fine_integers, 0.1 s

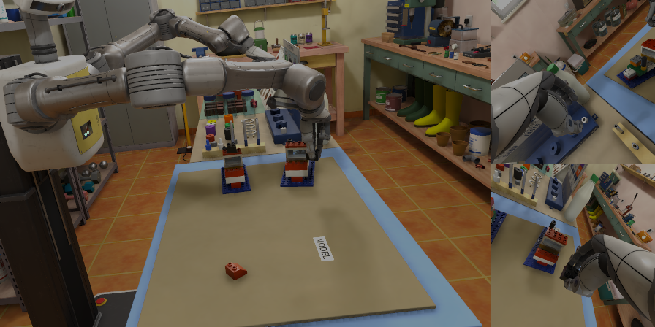R 763 -163 128, 1 0 -100, 44 90 0, 25, tips 15 30 134, 26 71 135, 8 72 135, -11 46 61. L 684 272 228, 0 0 -100, -98 21 0, 44, tips 14 -21 134, 26 -81 135, 7 -81 135, -11 -44 71. Base. Camera 575 -1170 520, 0 93 -37, 99 -4 -9
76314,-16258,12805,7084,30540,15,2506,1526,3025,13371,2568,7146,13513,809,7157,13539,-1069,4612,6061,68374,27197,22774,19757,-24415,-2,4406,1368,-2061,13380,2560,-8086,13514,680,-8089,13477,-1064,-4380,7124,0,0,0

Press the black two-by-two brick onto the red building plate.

74966,-11737,14634,5633,30938,6,1006,1927,7032,11568,2266,5036,12788,597,4978,12529,-1067,4601,6067,68381,27203,22809,19759,-24416,14,4388,1338,-1995,13382,2585,-8146,13518,677,-8084,13481,-1067,-4410,7050,-15,-15,0
